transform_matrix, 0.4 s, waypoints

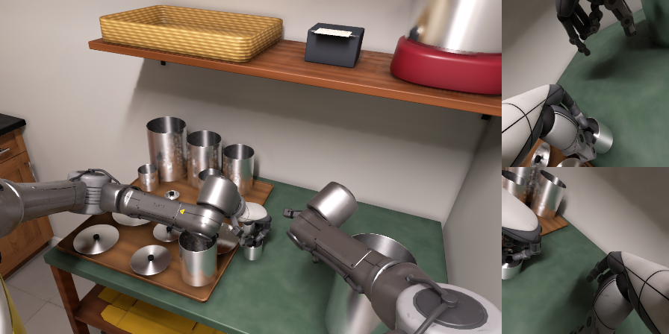R 738 31 105, 1 0 -100, 82 57 1, 57, tips 10 1 134, 16 101 135, 7 47 80, -11 43 71. L 659 175 48, 3 10 -99, -99 14 -2, 1, tips 18 -39 122, 19 -64 124, 7 -49 68, -11 -46 61. Base. Camera 153 -344 733, 58 62 -52, 75 -66 5
right matrix: -0.573 0.819 0.008 0.738 0.819 0.573 0.003 0.031 -0.002 0.008 -1.000 0.105; gripper: 0.057; thumb: 0.010 0.001 0.134; index: 0.016 0.101 0.135; middle: 0.007 0.047 0.080; ring: -0.011 0.043 0.071
left matrix: -0.140 -0.990 0.032 0.659 -0.984 0.143 0.104 0.175 -0.107 -0.017 -0.994 0.048; gripper: 0.001; thumb: 0.018 -0.039 0.122; index: 0.019 -0.064 0.124; middle: 0.007 -0.049 0.068; ring: -0.011 -0.046 0.061
base: 0.000 0.000 0.000

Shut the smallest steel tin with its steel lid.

right matrix: -0.573 0.819 0.008 0.738 0.819 0.573 0.002 0.031 -0.003 0.007 -1.000 0.104; gripper: 0.058; thumb: 0.010 0.000 0.134; index: 0.016 0.102 0.135; ring: -0.011 0.043 0.072
left matrix: -0.141 -0.990 0.032 0.659 -0.984 0.143 0.103 0.175 -0.107 -0.017 -0.994 0.046; gripper: 0.000; thumb: 0.018 -0.042 0.122; index: 0.020 -0.061 0.123; middle: 0.007 -0.048 0.069
